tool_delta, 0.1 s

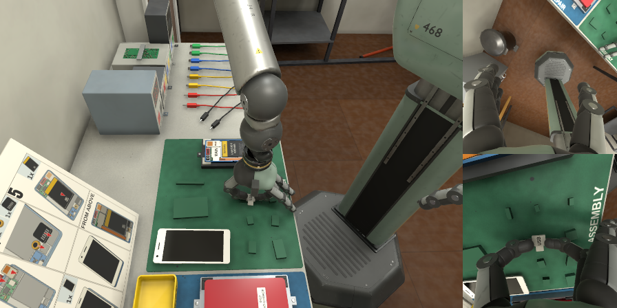R 67 617 383, 1 100 1, 100 -1 -7, 15, tips 0 -18 129, 23 97 134, 0 14 130, -23 97 134. L 343 370 168, 0 100 0, -57 0 82, 126, tips 0 76 145, 23 -74 147, 0 -74 147, -23 -74 147. Base. Camera 625, 2 76 65, 100 -3 0

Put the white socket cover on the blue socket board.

R500500498500500500496t500501499i500502498m500498499r500498502 L500500500500500500500 B500500500
